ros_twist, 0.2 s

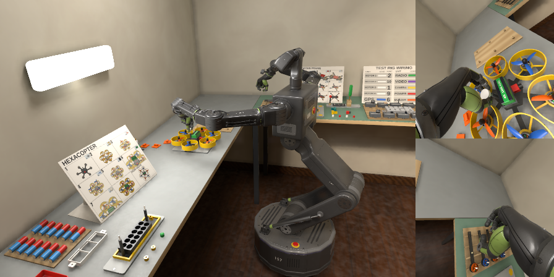R 399 -393 1009, 1 0 -100, 94 -34 1, 11, tips 17 29 106, 18 65 108, 6 44 74, -10 40 66, -21 39 59. L 597 244 920, 1 -3 -100, -36 93 -3, 18, tips 15 -29 124, 24 -60 125, 5 -64 125, -10 -43 56, -22 -41 51. Base. Camera -508 1590 1590, 54 -75 -39, -83 -56 -8

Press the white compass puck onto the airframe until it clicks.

right_twist: {linear: {x: 0.000, y: 0.000, z: 0.000}, angular: {x: 0.00, y: 0.00, z: 0.00}}
right_gripper: {position: 0.010}
right_thumb: {thumb_x: 0.000, thumb_y: 0.000, thumb_z: 0.000}
right_index: {index_x: 0.000, index_y: 0.000, index_z: 0.000}
right_middle: {middle_x: 0.000, middle_y: 0.000, middle_z: 0.000}
right_ring: {ring_x: 0.000, ring_y: 0.000, ring_z: 0.000}
right_little: {little_x: 0.000, little_y: 0.000, little_z: 0.000}
left_twist: {linear: {x: -0.023, y: -0.023, z: -0.011}, angular: {x: 0.00, y: 0.00, z: 0.00}}
left_gripper: {position: 0.004}
left_thumb: {thumb_x: 0.000, thumb_y: 0.000, thumb_z: 0.000}
left_index: {index_x: 0.000, index_y: 0.000, index_z: 0.000}
left_middle: {middle_x: 0.000, middle_y: 0.000, middle_z: 0.000}
left_ring: {ring_x: 0.000, ring_y: 0.000, ring_z: 0.000}
left_little: {little_x: 0.000, little_y: 0.000, little_z: 0.000}
cmd_vel: {linear: {x: 0.000, y: 0.000}, angular: {z: 0.00}}
